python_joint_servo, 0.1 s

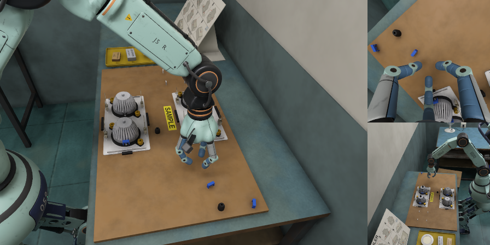R joints 2 23 99 -10 45 -112, 489 -51 83, 3 -13 -99, -45 88 -13, 33, tips 0 -24 147, 21 12 146, -21 12 147. Torso joints 206. Base. Camera 332 -469 637, 18 70 -69, 98 -21 4
arm.servo_j([0.036, 0.409, 1.732, -0.178, 0.793, -1.956])
arm.gripper.move(0.033)
arm.move_thumb(0.000, -0.024, 0.147)
arm.move_index(0.021, 0.012, 0.146)
arm.move_middle(-0.021, 0.012, 0.147)
torso.move(0.206)
base.move(0.000, 0.000, 0.000)

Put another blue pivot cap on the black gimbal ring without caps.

arm.servo_j([0.106, 0.487, 1.641, -0.193, 0.784, -1.890])
arm.move_thumb(0.000, -0.025, 0.147)
arm.move_index(0.022, 0.013, 0.146)
